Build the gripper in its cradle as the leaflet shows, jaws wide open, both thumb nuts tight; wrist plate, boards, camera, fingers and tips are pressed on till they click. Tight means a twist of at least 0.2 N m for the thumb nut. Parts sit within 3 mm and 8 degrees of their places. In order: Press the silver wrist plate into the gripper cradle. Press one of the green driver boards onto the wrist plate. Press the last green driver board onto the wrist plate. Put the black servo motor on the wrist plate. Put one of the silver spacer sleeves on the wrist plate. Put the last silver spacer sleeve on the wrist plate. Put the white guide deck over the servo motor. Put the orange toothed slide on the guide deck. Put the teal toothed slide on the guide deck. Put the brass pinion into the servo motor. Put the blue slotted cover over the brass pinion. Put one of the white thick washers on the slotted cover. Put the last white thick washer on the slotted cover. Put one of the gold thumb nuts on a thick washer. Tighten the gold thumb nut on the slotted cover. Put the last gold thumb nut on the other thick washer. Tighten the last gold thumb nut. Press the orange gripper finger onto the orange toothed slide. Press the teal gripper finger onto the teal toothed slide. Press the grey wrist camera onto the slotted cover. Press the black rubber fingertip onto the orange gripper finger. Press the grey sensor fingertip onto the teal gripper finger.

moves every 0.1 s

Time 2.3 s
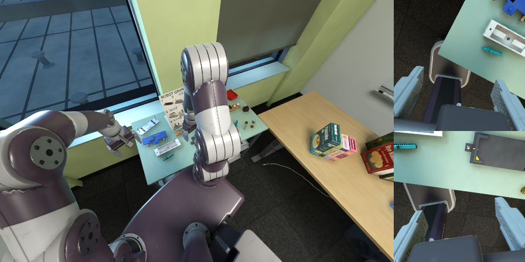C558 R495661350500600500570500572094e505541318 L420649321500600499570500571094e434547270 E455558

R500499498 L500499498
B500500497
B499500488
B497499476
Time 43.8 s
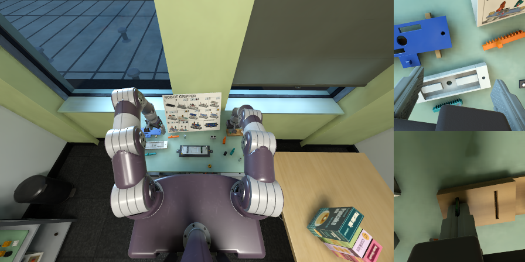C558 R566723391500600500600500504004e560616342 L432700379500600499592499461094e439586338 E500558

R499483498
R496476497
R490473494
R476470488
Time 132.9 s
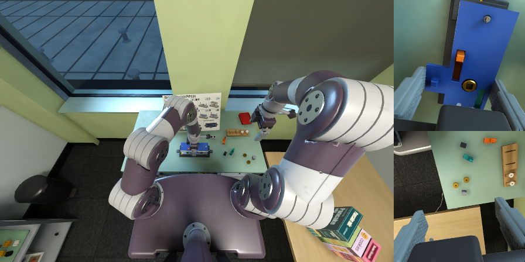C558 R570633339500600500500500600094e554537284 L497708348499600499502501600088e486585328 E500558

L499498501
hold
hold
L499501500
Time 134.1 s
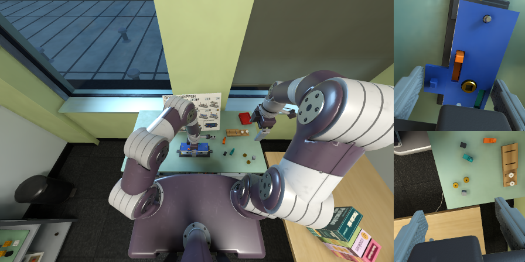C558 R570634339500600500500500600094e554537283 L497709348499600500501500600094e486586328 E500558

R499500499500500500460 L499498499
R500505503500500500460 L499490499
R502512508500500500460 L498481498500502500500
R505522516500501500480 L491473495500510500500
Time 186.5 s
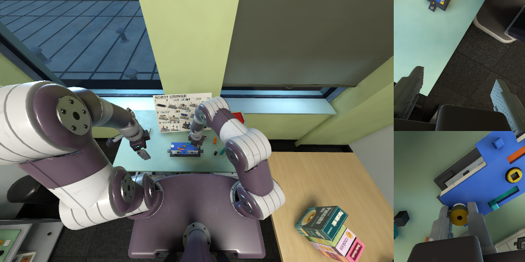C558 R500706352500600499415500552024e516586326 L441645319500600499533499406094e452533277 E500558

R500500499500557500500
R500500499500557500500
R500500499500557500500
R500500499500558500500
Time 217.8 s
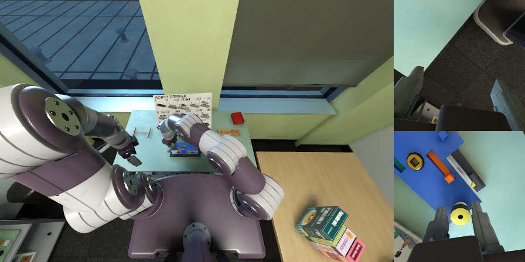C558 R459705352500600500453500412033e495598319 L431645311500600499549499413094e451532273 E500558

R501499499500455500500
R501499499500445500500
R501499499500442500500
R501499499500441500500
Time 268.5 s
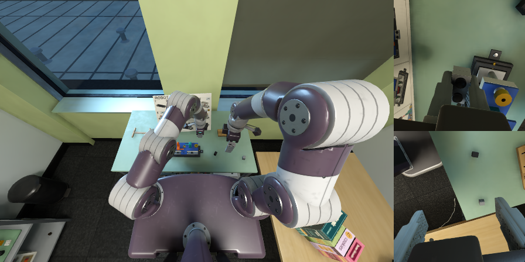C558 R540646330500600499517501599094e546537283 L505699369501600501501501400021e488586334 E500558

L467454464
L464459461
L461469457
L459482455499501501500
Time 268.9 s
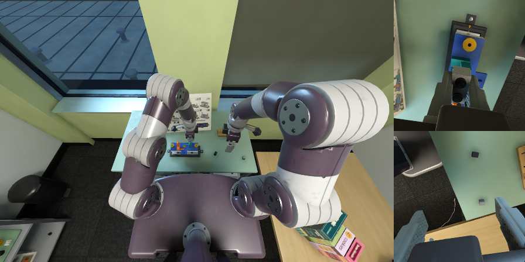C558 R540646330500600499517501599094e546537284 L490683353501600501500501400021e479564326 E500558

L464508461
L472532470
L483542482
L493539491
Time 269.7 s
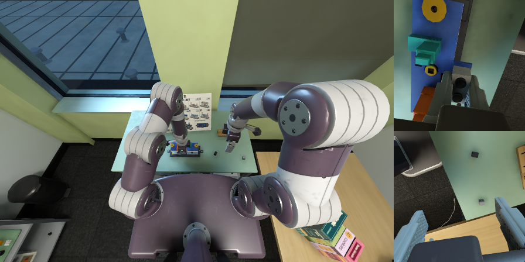C558 R540646330500600500517500599094e546537283 L480703342500600500499500400021e477576334 E500558

hold
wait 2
Re500499500 L499501498500501500500e498502496
L498503496
L499503496
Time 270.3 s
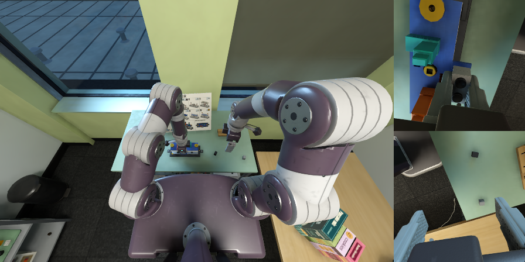C558 R540645330500600499517501599094e546536283 L480703341500600500498500400021e476576333 E500558

L500502498
L501502499
L501502500
L500505500
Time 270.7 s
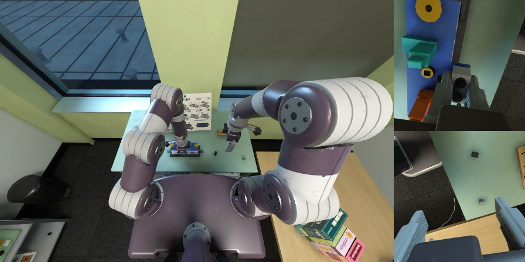C558 R540645330500600499517501599094e546536283 L480705341500600500498500400021e477578333 E500558

L499507499
L499506499
hold
hold
L500503499
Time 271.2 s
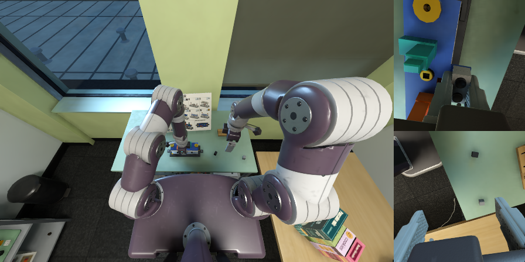C558 R540645330500600499517501599094e546536284 L480706341500600500498500400021e477580334 E500558

L500505499
L500508499
L500509499
L500509499
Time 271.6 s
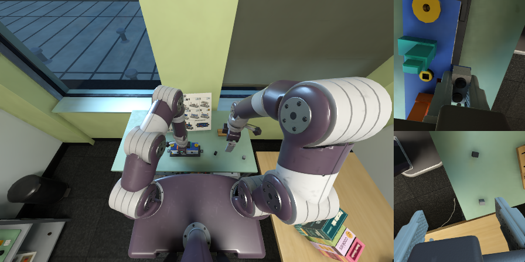C558 R540645330500600500517500599094e546536285 L480707342500600500498500400021e477580335 E500558

hold
L500506499
L500503499
hold
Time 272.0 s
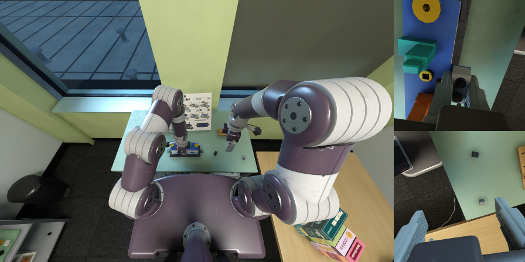C558 R540645330500600499517501599094e546536284 L480707341500600499498499400021e477580334 E500558

L500502499
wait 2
L500500499
L500497499
hold
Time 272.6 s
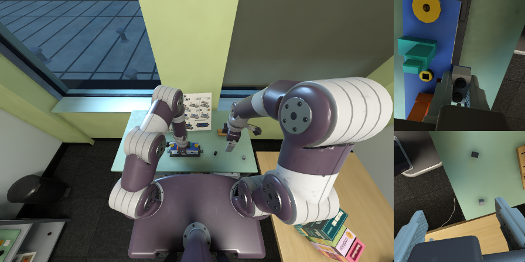C558 R540645330500600499517501599094e546536283 L480707341500600499498499400021e477580334 E500558

hold
hold
hold
L500498499
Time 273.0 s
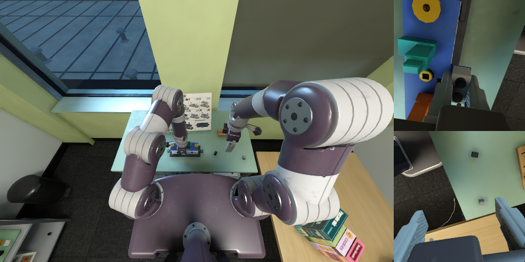C558 R540645330500600499517501599094e546536283 L480707341500600499498499400021e477580334 E500558

L500499499500500499513
hold
L500500499
hold
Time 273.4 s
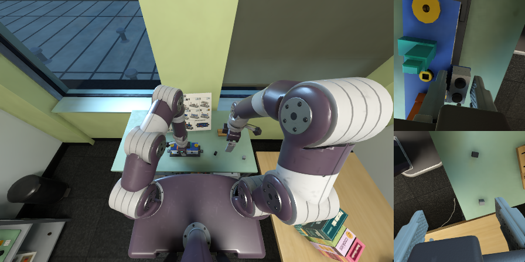C558 R540645330500600499517501599094e546536284 L480707341500600500498500400034e477580334 E500558

R501500499500501500500 L499499500
R506501499500505500500 L499492499
R512502498500511500500 L500485497
R521504498500520500500 L507478491500501500500
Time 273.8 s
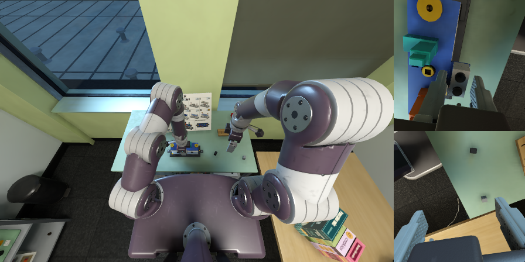C558 R544646329500600499528501596094e547536284 L480703340500600500498500400034e477577333 E500558

R528505498501529500500 L515476483500503500500
R532506498501537500500 L529483474499506500500
R533506497500543499500 L541494468499509500500
R532506498500546499500 L548503471500512500500
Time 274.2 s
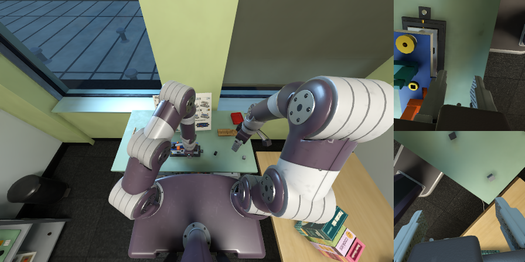C558 R557649329499600500575501567094e551537286 L494697331500600499488499401034e487570326 E500558

R531506499500546499500 L550508477500513500508
R526505498500540499500 L544510487500511500500
R521503498500533499500 L537510495500509499500
R518503499500530499500 L532510499500509499500
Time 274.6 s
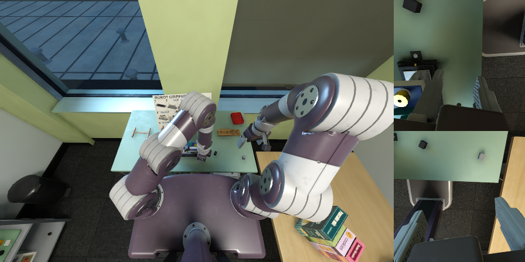C558 R567651329499600500599501517094e555538288 L511700327499600500473500404042e501574318 E500558

R521504499500533499500 L536512507499510499500
R527505498500538499500 L544515517500511499500
R529505498500536499500 L544517525500511499500
R527505498499530500500 L540517531500511499500
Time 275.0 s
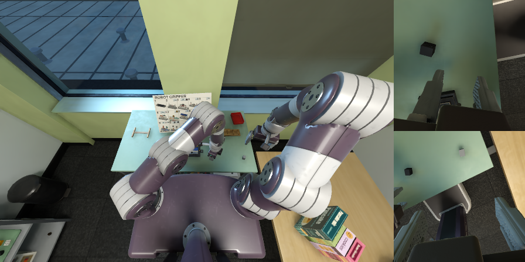C558 R579653329499600500594501466094e560540291 L529707335499600499459499409042e509583317 E500558

R521504499500521500500 L531516531500509499500
R514502499500514499500 L522514528501506499500
R507500498500507499500 L512512519501503499500
L505512509
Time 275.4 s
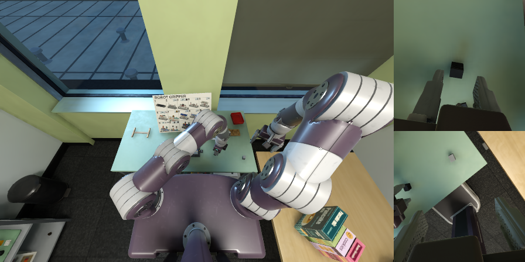C558 R584655328499600500587501450094e564541292 L537713345499600499452498413042e510595320 E500558

R500499498500500499500 L501508503
hold
hold
L496506501
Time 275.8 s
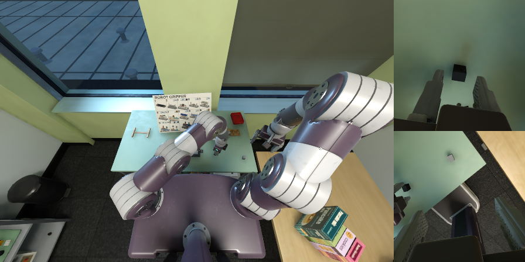C558 R585655328499600500587500450094e564541292 L537715346500600499452499412042e511598321 E500558

L492513502
L492521501
L495526501
L498523500
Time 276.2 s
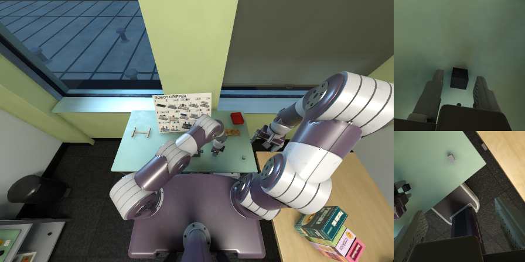C558 R585655328500600500587500450094e564541292 L535725347499600499452499412042e510605322 E500558

L499515499
L500507499
hold
hold
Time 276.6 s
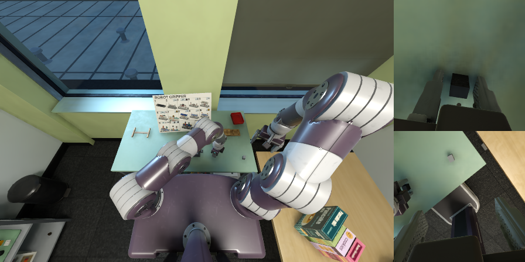C558 R585655328499600500587500450094e564541292 L535728347499600499452499412042e510610323 E500558

L499499499500501500460
L499499499500501500460
L499499499500500500463
hold
hold
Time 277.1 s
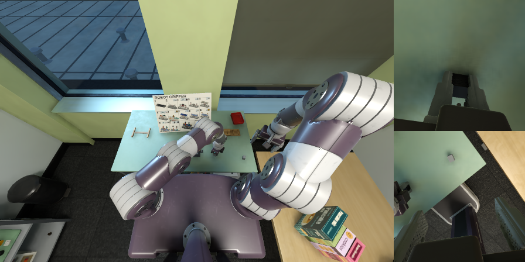C558 R585655328499600500587500450094e564541292 L535728347499600499451499413020e510610322 E500558

hold
L499491499
L497482500501499500500
L490471500500497500500
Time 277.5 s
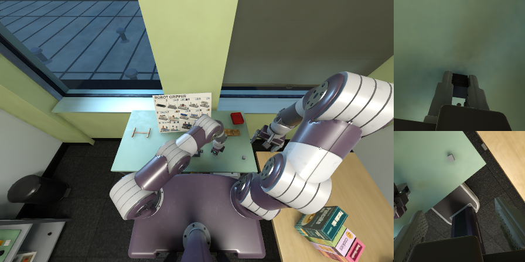C558 R584655328499600500587500450094e564541292 L534723347500600500452500412020e510606322 E500558

L482464500500495500500
L471457502500493500500
L461454503499491500500
L454457502499489501500
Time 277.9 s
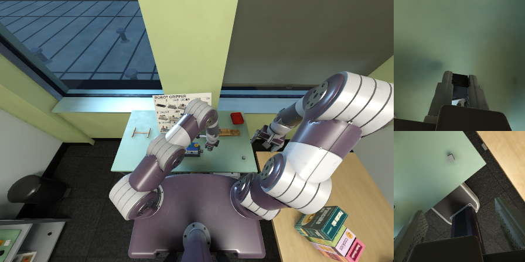C558 R584655329499600500587500450094e564541292 L522705348501600500462500407020e503587324 E500558

L450459503499488501500
R499499499 L447462503499488501500
L446465504500488501500
L443469504500487501500
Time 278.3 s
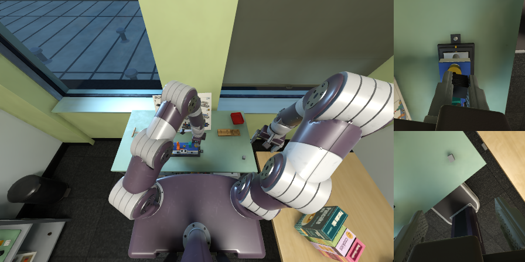C558 R585655329499600500587500450094e564541292 L500690350501600500479500402020e488570326 E500558

L441472504499488501500
L440479504499489501500
L442487503500491502500
L452501502500493502500
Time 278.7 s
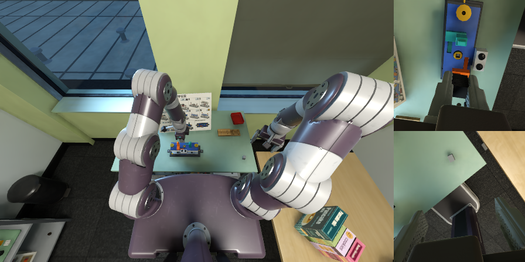C558 R585655329499600500587500450094e564541292 L477682352501600500494500400020e471560326 E500558

L465512502500495501500
L479517501500497501500
L491515501500498501500
L498509499
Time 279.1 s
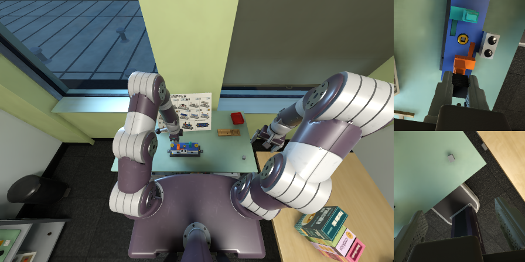C558 R585655328500600500587500450094e564541292 L470689352500600499498499400021e465565330 E500558

L500502499
hold
hold
hold
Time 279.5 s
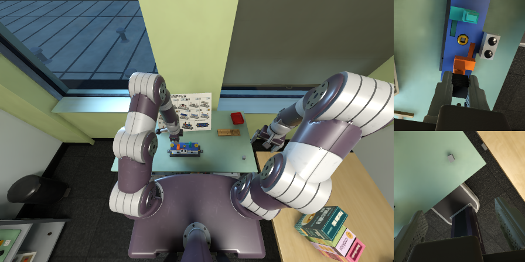C558 R585655328500600500587500450094e564541292 L470689352500600499498499400021e466565331 E500558

L499502500500500499500
L499504500
L499504499
L500503499
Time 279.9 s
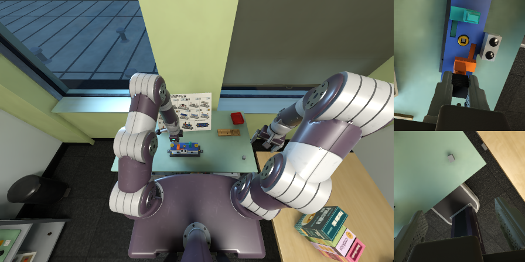C558 R585655328500600500587500450094e564541292 L470691352500600499498499400021e465567331 E500558

hold
L500502499
L500504499
L500507498
